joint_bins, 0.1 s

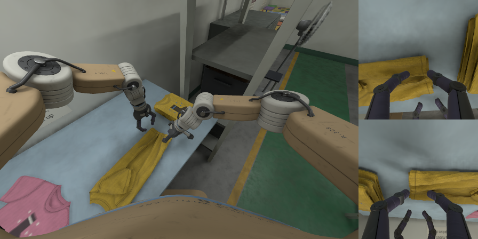R joints 74 2 -99 77 -46 -16 2, 417 65 71, 20 46 -87, -90 43 2, 37, tips 0 -27 146, 0 26 147. L joints 92 7 -122 61 -61 20 -72, 467 169 81, -4 -6 -100, 77 -64 1, 36, tips 0 27 146, 0 -26 146. Torso joints 558. Base. Head 0 52. Camera 95 1 620, 61 0 -79, 0 -100 0

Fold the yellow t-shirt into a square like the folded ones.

124 129 127 131 136 118 129 75 128 128 128 128 128 128 125 126 128 122 128 128 133 73 128 128 128 128 128 128 128 128 128 128 128 128
